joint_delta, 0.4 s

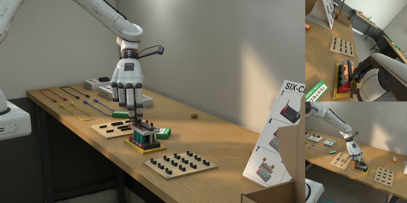R joints 13 27 105 -59 79 110, 517 -238 103, 1 1 -100, -56 -83 -1, 25, tips 21 43 176, 34 90 178, 9 90 178, -14 59 87, -31 57 79. Torso joints 510. Camera -331 -1728 567, 51 83 -24, 85 -53 -3

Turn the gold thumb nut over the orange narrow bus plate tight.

R528365706367134406501t500500500i500500500m500500500r500498506l500499505
